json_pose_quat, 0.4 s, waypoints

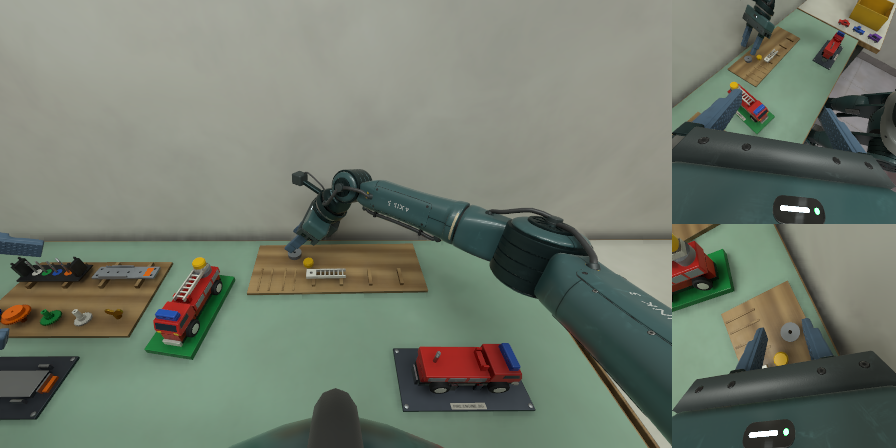R 585 95 71, 14 61 -78, 98 -22 1, 49. L 290 335 278, 38 -73 -57, -90 -42 -6, 110. Base. Head 0 40. Camera 114 0 510, 77 0 -64, 0 -100 0
{"right": {"position": [0.585, 0.095, 0.071], "rotation": [0.203, -0.737, -0.590, -0.260], "gripper": 0.049}, "left": {"position": [0.290, 0.335, 0.278], "rotation": [0.227, 0.740, -0.486, 0.407], "gripper": 0.110}, "base": [0.000, 0.000, 0.000], "head": [-0.002, 0.697]}

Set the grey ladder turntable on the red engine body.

{"right": {"position": [0.593, 0.102, 0.065], "rotation": [0.202, -0.738, -0.588, -0.262]}, "left": {"rotation": [0.227, 0.739, -0.486, 0.407]}, "base": [-0.001, 0.000, 0.000], "head": [0.001, 0.697]}
